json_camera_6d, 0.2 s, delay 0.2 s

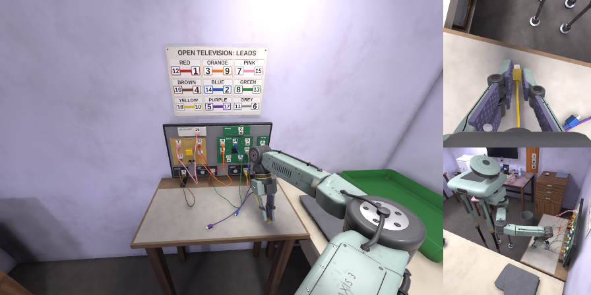R 183 271 591, 11 99 2, -96 12 -26, 13. Base. Head -3 27. Camera 560, 0 -89 -45
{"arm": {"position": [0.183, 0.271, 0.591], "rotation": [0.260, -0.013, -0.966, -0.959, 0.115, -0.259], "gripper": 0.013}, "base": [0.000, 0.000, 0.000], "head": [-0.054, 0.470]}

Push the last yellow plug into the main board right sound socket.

{"arm": {"position": [0.175, 0.260, 0.566], "rotation": [-0.012, 0.222, -0.975, -1.000, -0.006, 0.011], "gripper": 0.000}, "base": [0.000, 0.000, 0.000], "head": [-0.054, 0.470]}
